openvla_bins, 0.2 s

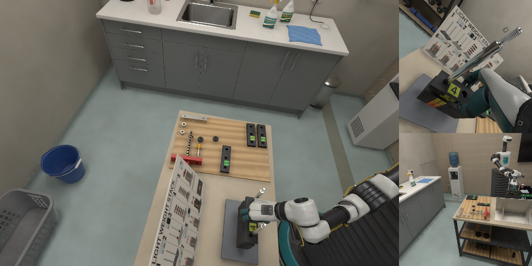R 204 336 821, -12 51 85, -98 -22 -1, 43, tips 15 18 124, 24 75 126, 6 76 126, -10 43 56, -22 41 51. Base. Camera 1048, 7 -59 -80

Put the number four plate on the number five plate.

128 135 138 128 128 128 74 128 128 128 128 128 128 128 128 128 128 128 128 128 128 128 128 128 128
